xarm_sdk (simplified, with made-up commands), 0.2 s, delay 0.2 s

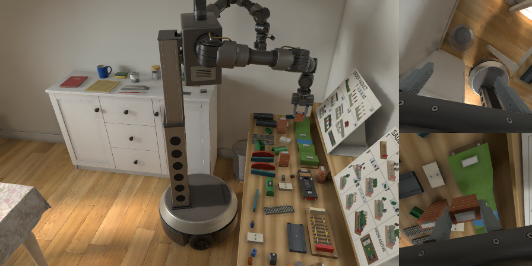R 583 -100 913, -1 0 -100, 94 -34 -1, 45. L 482 440 1059, 0 0 -100, 0 -100 0, 110. Base. Camera -54 -1458 1716, 5 84 -54, 100 -7 -3
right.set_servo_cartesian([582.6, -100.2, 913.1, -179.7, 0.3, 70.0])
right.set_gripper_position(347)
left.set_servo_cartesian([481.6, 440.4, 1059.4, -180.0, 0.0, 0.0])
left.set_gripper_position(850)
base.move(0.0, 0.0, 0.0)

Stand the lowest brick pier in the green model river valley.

right.set_servo_cartesian([594.1, -78.9, 918.0, -180.1, -0.1, 75.0])
right.set_gripper_position(272)
left.set_servo_cartesian([481.6, 439.8, 1059.6, -180.0, 0.0, 0.0])
